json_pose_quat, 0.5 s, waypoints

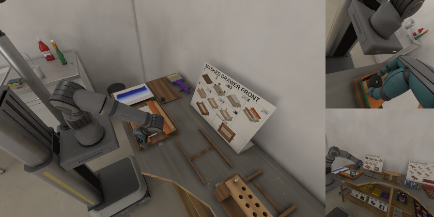R 289 -175 59, 0 0 -100, -52 86 0, 16, tips 13 20 104, 13 60 106, 6 37 63. Base. Camera 233 -615 703, 28 65 -71, 89 -45 -5
{"arm": {"position": [0.289, -0.175, 0.059], "rotation": [0.001, -0.268, 0.963, 0.001], "gripper": 0.016, "thumb": [0.013, 0.020, 0.104], "index": [0.013, 0.060, 0.106], "middle": [0.006, 0.037, 0.063]}, "base": [0.000, 0.000, 0.000]}

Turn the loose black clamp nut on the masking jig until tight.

{"arm": {"gripper": 0.000, "thumb": [0.016, 0.049, 0.093], "index": [0.018, 0.030, 0.093], "middle": [0.006, 0.037, 0.058]}}
